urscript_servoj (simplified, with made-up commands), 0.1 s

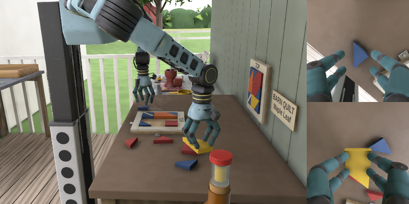R joints 70 57 -105 90 -103 58 14, 451 -317 70, 0 -1 -100, -91 -42 0, 34, tips 19 -25 131, 19 25 130, -19 25 130, -19 -25 130. L joints 61 64 -125 133 -148 61 49, 208 217 50, 0 0 -100, 75 -66 1, 49, tips 19 32 131, 19 -33 131, -19 -32 131, -19 33 131. Torso joints 894. Base. Camera 365 -1114 446, -8 95 -29, 100 7 -3
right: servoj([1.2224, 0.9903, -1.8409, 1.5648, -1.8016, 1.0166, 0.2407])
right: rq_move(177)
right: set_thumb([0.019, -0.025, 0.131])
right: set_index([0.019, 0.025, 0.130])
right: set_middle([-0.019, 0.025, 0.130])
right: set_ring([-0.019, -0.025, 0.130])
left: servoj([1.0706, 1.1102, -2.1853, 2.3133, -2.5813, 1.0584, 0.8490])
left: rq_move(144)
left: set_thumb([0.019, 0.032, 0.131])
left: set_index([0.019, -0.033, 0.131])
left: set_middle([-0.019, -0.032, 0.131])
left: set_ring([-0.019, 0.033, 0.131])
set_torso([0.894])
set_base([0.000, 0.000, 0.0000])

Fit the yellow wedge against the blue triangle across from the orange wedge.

right: servoj([1.2302, 0.9566, -1.8942, 1.7626, -1.9196, 1.0347, -0.0178])
right: rq_move(210)
right: set_thumb([0.019, -0.016, 0.128])
right: set_index([0.019, 0.011, 0.126])
right: set_middle([-0.019, 0.010, 0.126])
right: set_ring([-0.019, -0.010, 0.126])
left: servoj([1.0703, 1.1093, -2.1853, 2.3119, -2.5816, 1.0576, 0.8489])
left: rq_move(143)
set_base([0.000, 0.000, -0.0001])
